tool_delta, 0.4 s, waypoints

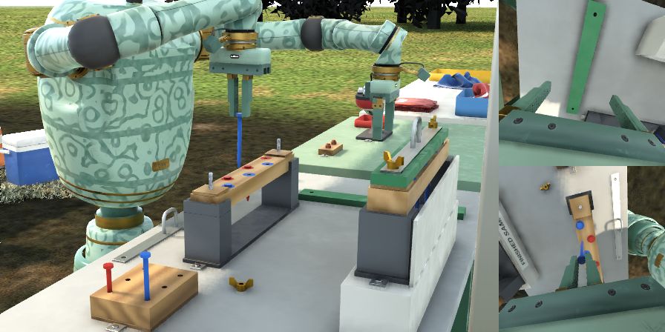R -19 208 1274, -1 100 1, -91 -1 40, 14. L 316 297 1527, 0 100 -1, -40 -1 -92, 110. Base. Camera 486, 0 24 97, 100 0 0

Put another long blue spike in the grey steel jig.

R447504514500499500486 L500500500 B500500500
